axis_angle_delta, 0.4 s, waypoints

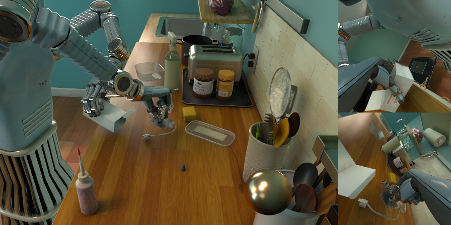R 540 82 86, 32 -12 -94, 30 95 -2, 0, tips 18 72 127, 16 105 128, 6 64 80, -9 63 58, -22 62 51. L 309 84 72, 27 -21 -94, 19 97 -17, 76, tips 16 -40 128, 25 -131 128, 6 -134 127, -11 -136 122, -27 -130 106. Camera 762 -684 612, -21 82 -54, 96 27 3

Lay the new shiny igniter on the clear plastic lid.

right position: 3.3 3.9 6.1; rotation: 0.45 -0.01 0.90 0.5; gripper: 0.0; thumb: -0.1 1.1 -0.4; index: 0.2 -1.5 -0.3; middle: 0.1 0.0 -0.4; ring: -0.1 0.2 -0.1; little: 0.1 0.0 0.0
left position: 0.7 -0.8 0.0; rotation: -0.10 -0.71 0.69 1.1; gripper: 6.1; thumb: 0.0 -0.3 0.0; index: 0.0 0.3 0.0; middle: 0.0 0.1 0.0; ring: 0.0 0.0 0.0; little: 0.0 0.0 0.0
